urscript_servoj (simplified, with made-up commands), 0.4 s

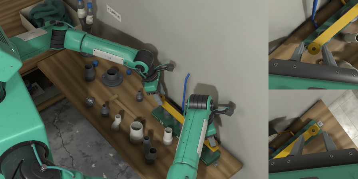R joints 59 19 -62 74 -138 88 64, 739 -127 907, 29 -9 -95, -32 -95 -1, 50. L joints 62 36 -78 84 -115 61 9, 696 167 867, 29 -24 -93, -63 -78 0, 48. Torso joints 707. Base. Camera 49 -854 2190, 31 61 -73, 89 -46 -1
right: servoj([1.0329, 0.3275, -1.0799, 1.2850, -2.4141, 1.5372, 1.1135])
right: rq_move(140)
left: servoj([1.0858, 0.6317, -1.3583, 1.4694, -2.0071, 1.0709, 0.1583])
left: rq_move(144)
set_torso([0.707])
set_base([0.000, 0.000, 0.0000])

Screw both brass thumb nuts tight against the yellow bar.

right: servoj([1.0417, 0.2723, -1.0518, 1.1174, -2.3383, 1.5413, 1.0782])
left: servoj([1.1506, 0.5602, -1.3993, 1.3510, -1.8754, 1.2168, -0.1261])
set_base([0.000, 0.000, -0.0001])
